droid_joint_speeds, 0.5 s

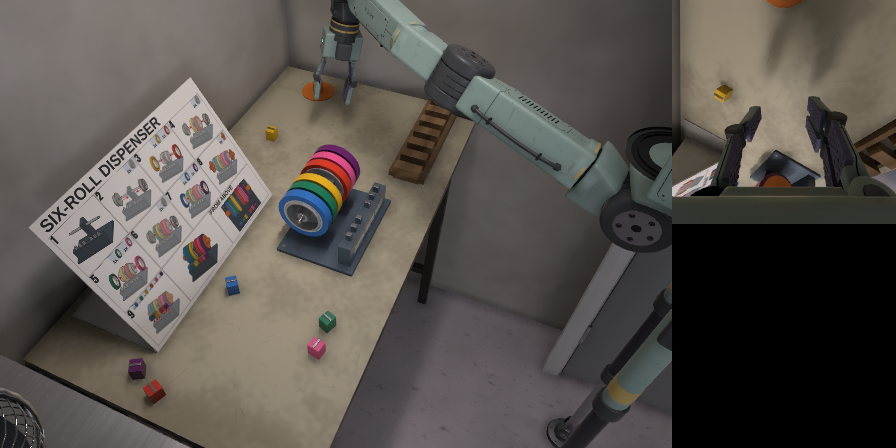R joints -8 106 113 35 75 94 18, 928 -37 104, 4 23 -97, -65 -74 -20, 58. Torso joints 614. Base. Camera 180 765 864, 45 -49 -74, -74 -67 -1

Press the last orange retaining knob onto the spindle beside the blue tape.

[-0.06, -0.05, -0.15, 0.02, -0.03, -0.52, -0.41, 0.51, 0.000, 0.000, 0.000, 0.000]
